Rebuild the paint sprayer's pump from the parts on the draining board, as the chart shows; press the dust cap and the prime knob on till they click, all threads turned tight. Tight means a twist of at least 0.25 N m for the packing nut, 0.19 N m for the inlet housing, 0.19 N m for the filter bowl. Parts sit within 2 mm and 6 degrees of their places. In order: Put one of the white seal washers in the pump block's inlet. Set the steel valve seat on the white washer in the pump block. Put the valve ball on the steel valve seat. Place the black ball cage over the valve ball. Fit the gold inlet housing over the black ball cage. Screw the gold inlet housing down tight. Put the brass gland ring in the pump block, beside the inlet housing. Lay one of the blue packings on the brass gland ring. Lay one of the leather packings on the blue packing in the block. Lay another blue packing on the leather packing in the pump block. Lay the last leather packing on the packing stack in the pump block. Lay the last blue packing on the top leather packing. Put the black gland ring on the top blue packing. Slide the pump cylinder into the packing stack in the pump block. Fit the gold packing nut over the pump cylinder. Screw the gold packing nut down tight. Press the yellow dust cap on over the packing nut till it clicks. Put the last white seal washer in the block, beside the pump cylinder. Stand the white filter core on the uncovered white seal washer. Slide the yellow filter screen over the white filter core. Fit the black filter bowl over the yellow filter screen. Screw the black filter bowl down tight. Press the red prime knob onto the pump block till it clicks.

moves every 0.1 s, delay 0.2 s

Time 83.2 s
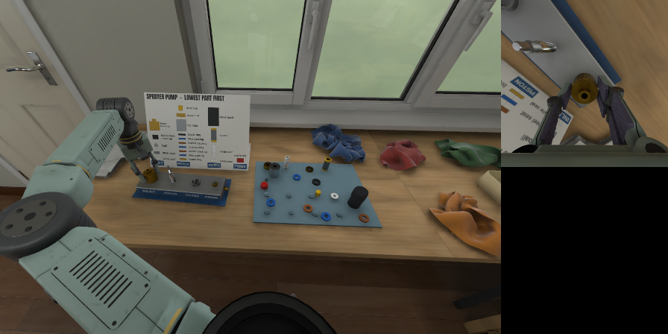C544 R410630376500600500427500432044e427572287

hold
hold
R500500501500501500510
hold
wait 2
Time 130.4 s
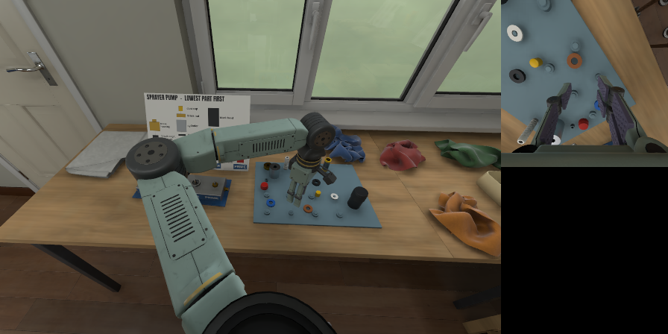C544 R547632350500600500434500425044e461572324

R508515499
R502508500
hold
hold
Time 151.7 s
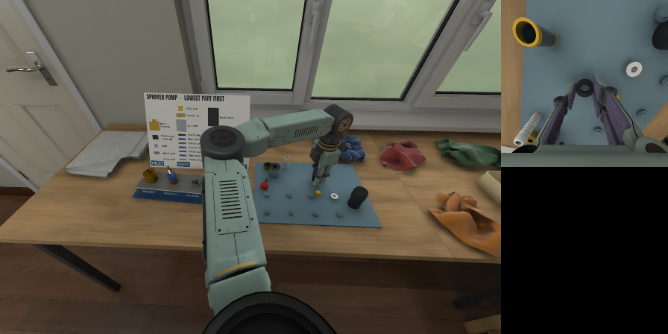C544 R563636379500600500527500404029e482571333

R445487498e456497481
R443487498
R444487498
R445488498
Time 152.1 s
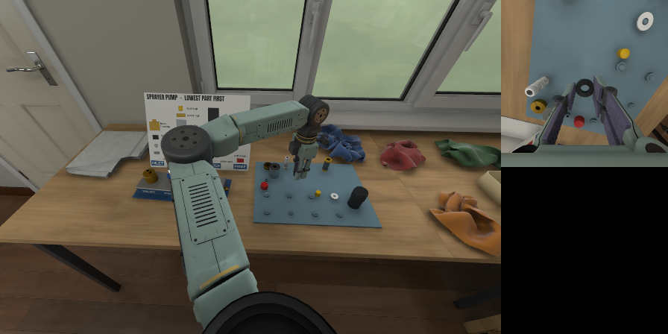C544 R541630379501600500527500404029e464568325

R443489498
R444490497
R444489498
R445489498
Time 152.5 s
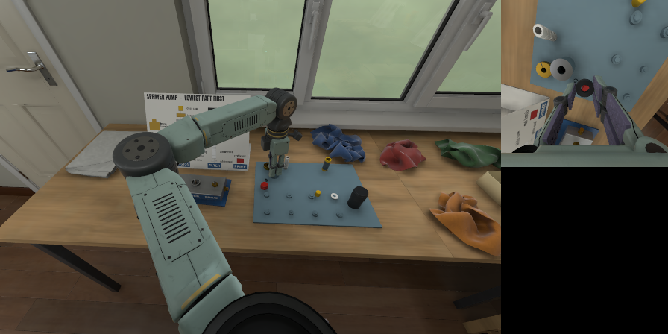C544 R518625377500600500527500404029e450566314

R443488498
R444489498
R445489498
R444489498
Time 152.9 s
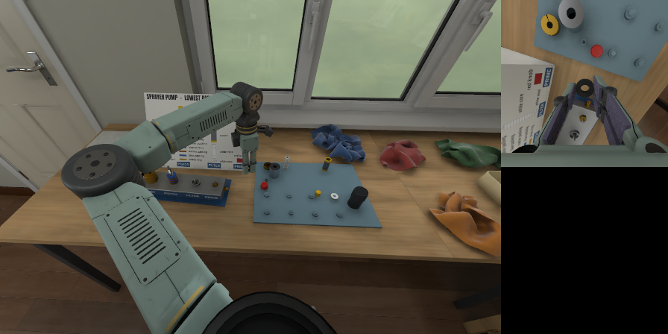C544 R495620376501600500527500404029e439564303

R444489498
R446489498
R445489498
R445489498
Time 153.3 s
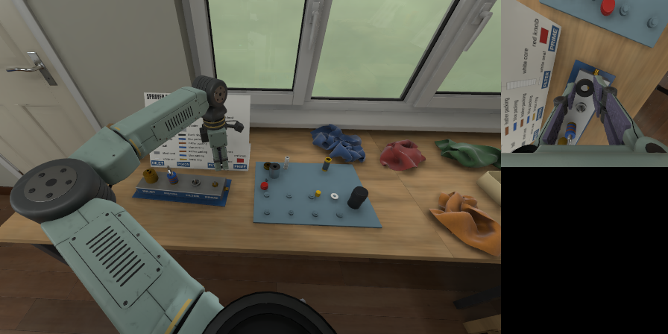C544 R472615376501600500527499404029e432563293

R443489498
R445490498
R447492497
R450497498
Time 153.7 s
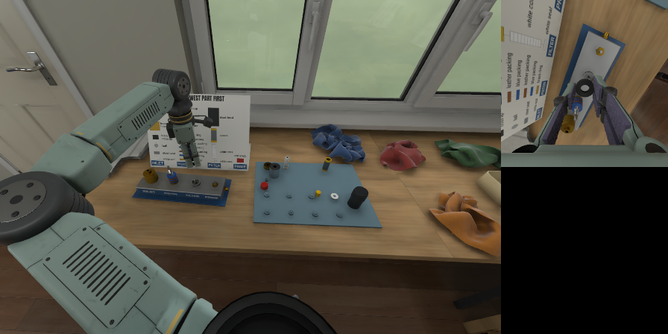C544 R449611375501600500527499404029e429562287

R468507499
R485514499
R497512500
hold
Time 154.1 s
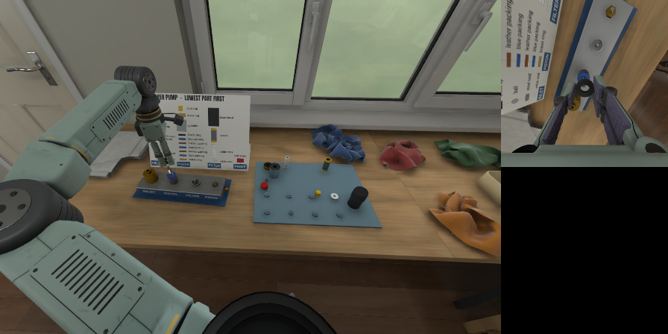C544 R432611374501600499527499404029e427564284

hold
hold
hold
R500503501
R500506501
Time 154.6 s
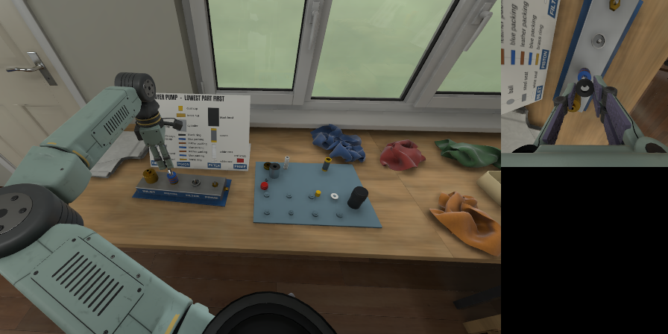C544 R431613374500600500527500404029e427564284

R500512501
R500517500
R500522500
R500523500
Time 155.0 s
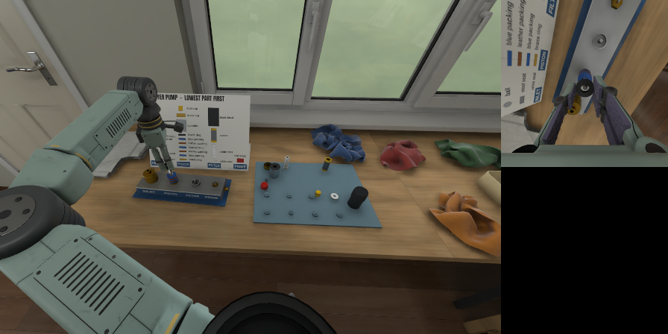C544 R431618374500600499527499404029e427566284

R500519500
R500514500
hold
hold
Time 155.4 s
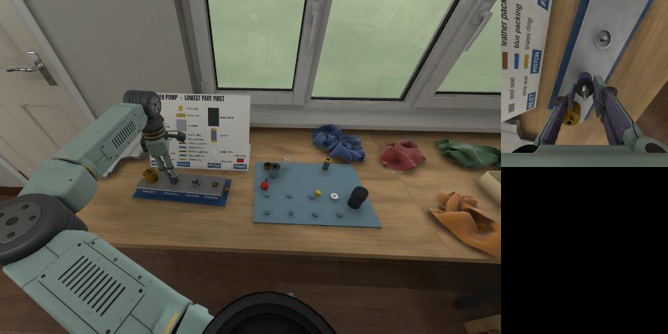C544 R431626374500600500527500404029e426570284

hold
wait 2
R500501500501500500511
hold
R500500500500500500500
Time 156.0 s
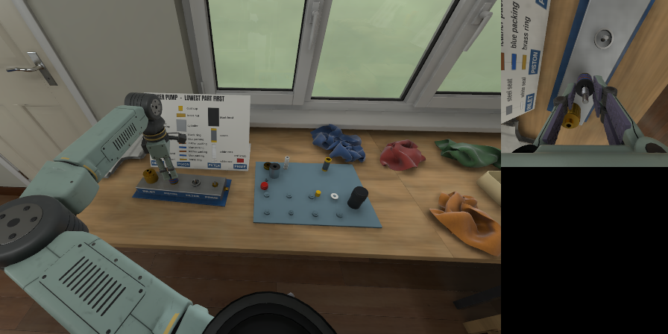C544 R431626374500600500527500404030e426571284

hold
R500495500
R500487500
R500476500
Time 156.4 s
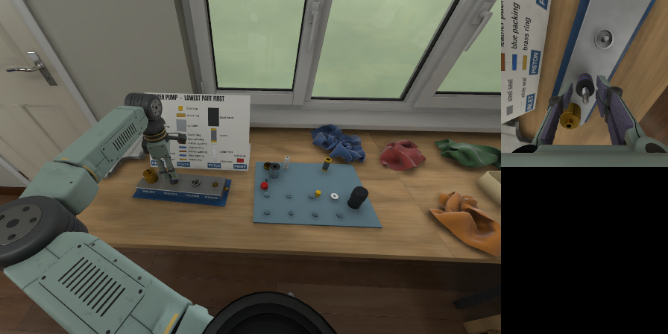C544 R432626374500600500527500404040e426570284

R500468500
R505464501
R514463502
R528472505500500500514
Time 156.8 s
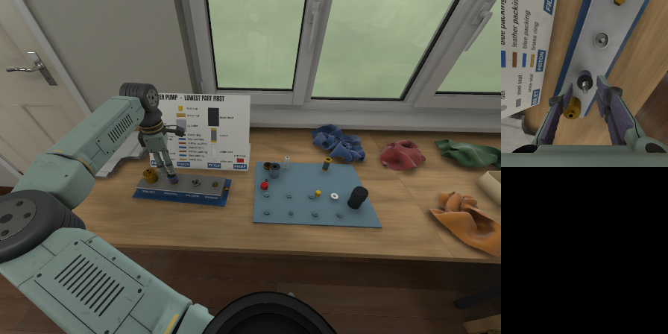C544 R432616374500600500527500404040e427564284

R543490507
R553504509
R558508510
R556507509
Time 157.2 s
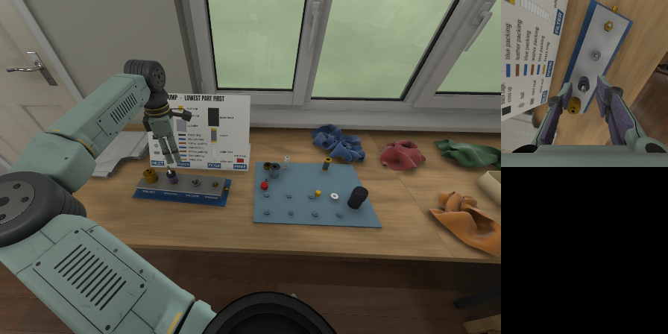C544 R445607376500600500527500404048e430561289

R557507509
R557508509
R558508510e518505526
R556507509
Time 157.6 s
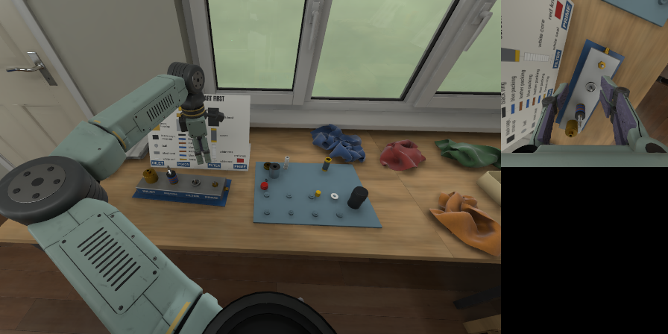C544 R469610380500600500527500404054e436561298

R557507509
R557507509
R556507509
R557508509
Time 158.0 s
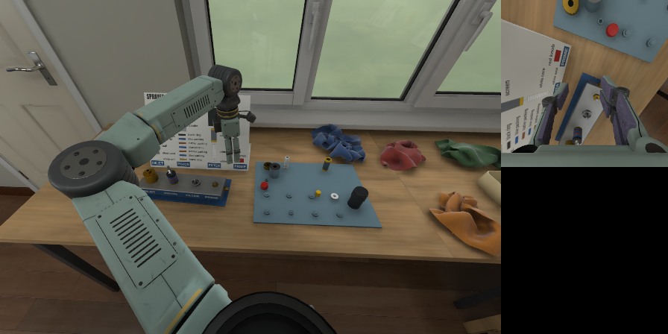C544 R489613384500600500527500404054e443562307

R556508509
R552511509
R548517508
R533521506
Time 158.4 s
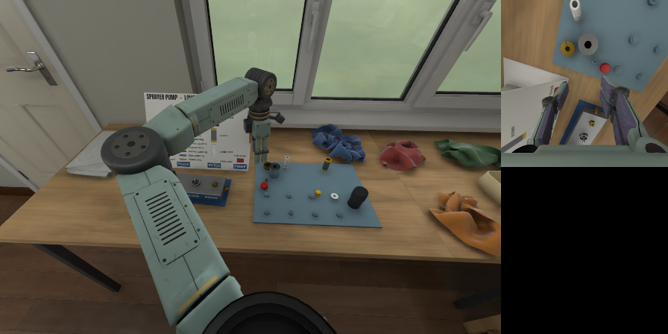C544 R515616388500600500527500404054e459563321

R517522503
R504518501
hold
R499502500
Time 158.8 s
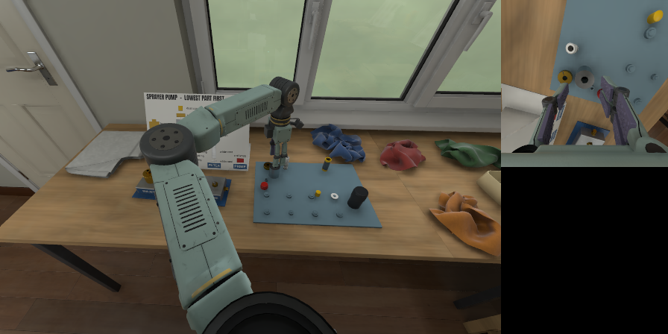C544 R527625390500600500527500404054e464567325

hold
hold
hold
R500505500
R500510500
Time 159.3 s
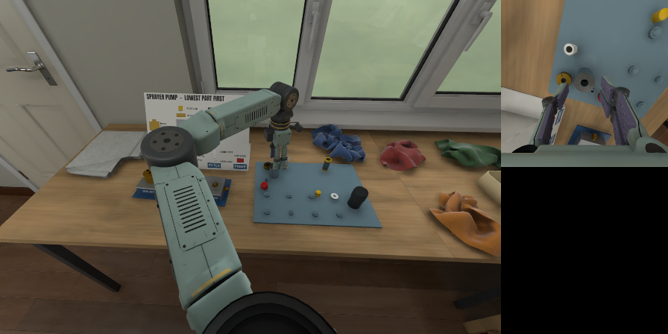C544 R527626390500600500527500404054e464567325

R500516501
R500517501
R500517500
R500515500500501500475
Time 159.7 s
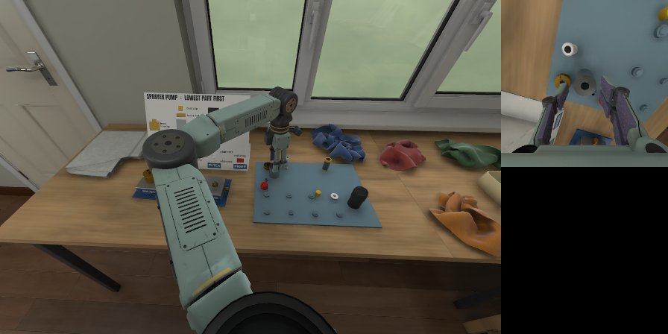C544 R527632390500600500527500404054e464570325

R500510500
R500505500500500500500
hold
R500500500
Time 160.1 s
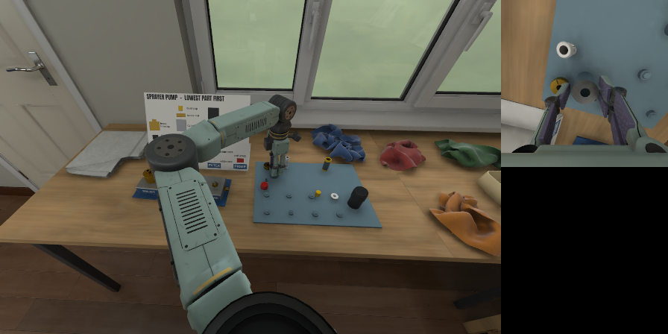C544 R527636390500600500527500404041e464572325

hold
hold
hold
hold
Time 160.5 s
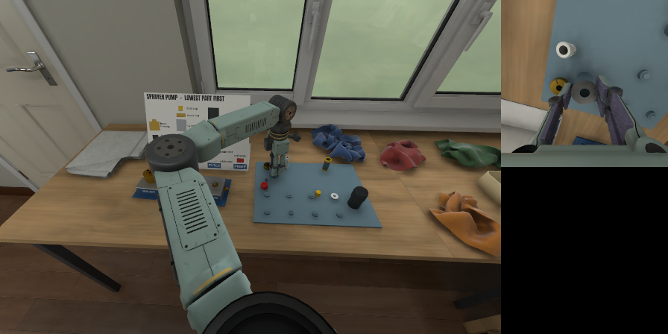C544 R527636390500600500527500404041e464572325

R500492500
R498483500
R490471498
R479466496
R465470494
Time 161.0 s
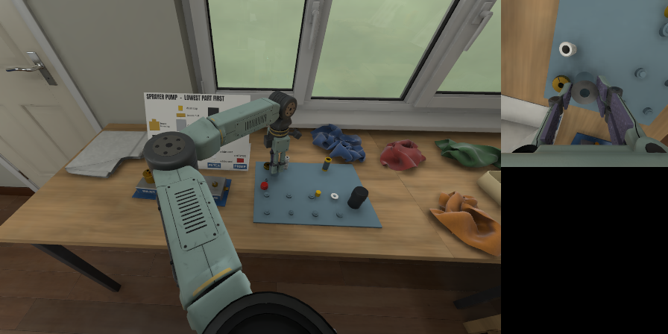C544 R525630390500600500527500404040e463569324

R453479492
R447485492
R446486491
R448486491
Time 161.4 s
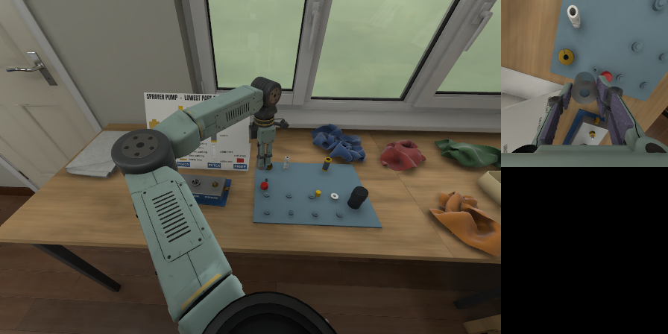C544 R508620387500600500527500404040e452564316

R447485491
R447485491
R447485491
R447485491
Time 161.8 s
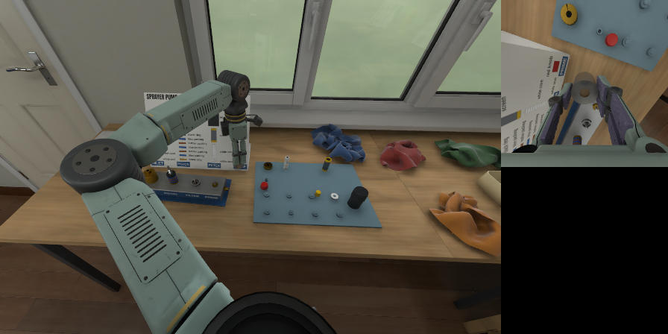C544 R487615383500600500527500404040e441562305

R448486492
R447486491
R448485491
R448485491
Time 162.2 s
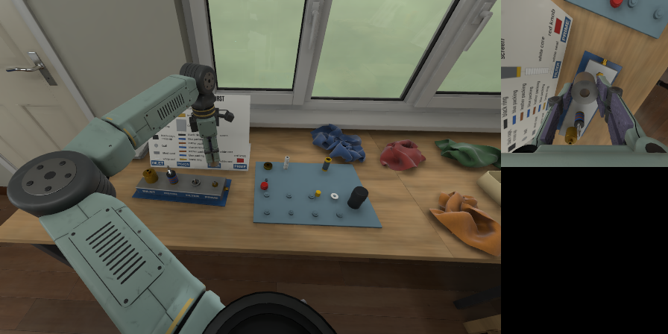C544 R464609379501600500527500404040e434560295

R448485491
R447486491
R450489492
R463502494
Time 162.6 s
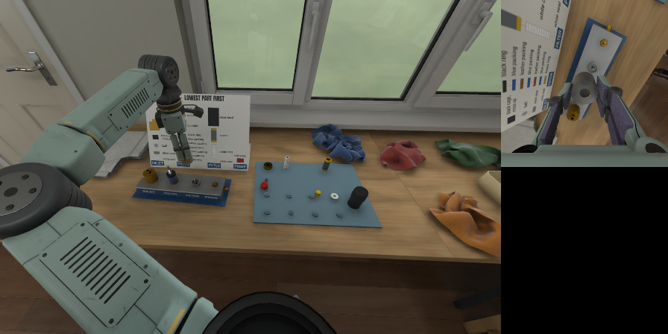C544 R446604376501600500527500404040e431559289

R477515496
R490524499
R497524500
R500522500
